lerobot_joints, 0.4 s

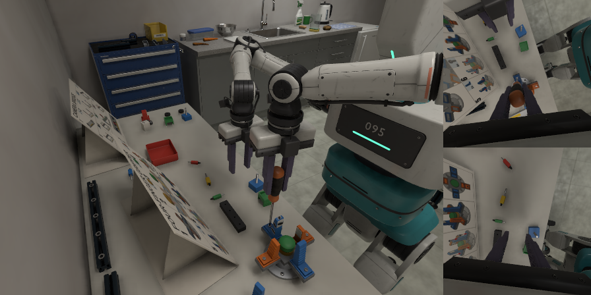R joints 129 58 -120 123 -72 83 151, 370 -253 122, 1 -1 -100, -100 4 -1, 46. L joints 137 -3 -118 81 -37 77 140, 402 -52 213, 0 0 -100, -97 25 0, 30. Torso joints 281. Base. Camera 726 263 636, -40 -71 -57, -86 50 -2
{"right_j1.pos": 129.1, "right_j2.pos": 57.6, "right_j3.pos": -120.3, "right_j4.pos": 122.7, "right_j5.pos": -71.8, "right_j6.pos": 83.3, "right_j7.pos": 150.6, "right_grip.pos": 36, "left_j1.pos": 137.2, "left_j2.pos": -2.7, "left_j3.pos": -117.9, "left_j4.pos": 81.3, "left_j5.pos": -36.8, "left_j6.pos": 76.7, "left_j7.pos": 140.0, "left_grip.pos": 24, "t1.pos": 281.5, "forward.pos": 0.0, "left.pos": 0.0, "turn_left.pos": 0.0}

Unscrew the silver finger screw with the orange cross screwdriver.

{"right_j1.pos": 129.1, "right_j2.pos": 57.6, "right_j3.pos": -120.3, "right_j4.pos": 122.6, "right_j5.pos": -71.8, "right_j6.pos": 83.3, "right_j7.pos": 150.6, "right_grip.pos": 36, "left_j1.pos": 134.2, "left_j2.pos": -0.6, "left_j3.pos": -112.8, "left_j4.pos": 81.3, "left_j5.pos": -42.1, "left_j6.pos": 79.8, "left_j7.pos": 119.3, "left_grip.pos": 0, "t1.pos": 281.4, "forward.pos": 0.0, "left.pos": 0.0, "turn_left.pos": 0.0}
